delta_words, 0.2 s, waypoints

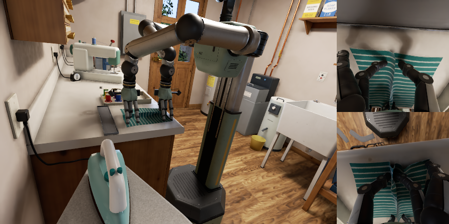R 10 372 888, -1 100 -1, 41 -1 -91, 0, tips 0 -12 145, 23 78 145, 0 5 147, -23 87 141. L -160 371 806, 0 100 1, -42 -1 91, 23, tips 0 21 145, 23 -96 135, 0 -20 146, -23 -99 132. Base. Camera 391, 5 38 92, 99 -12 0

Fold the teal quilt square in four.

R down 2t500527484i500500500m500460470r500503498 L left 2 away 3 open 12t500506500i500493495m500494501r500497498 B500500500
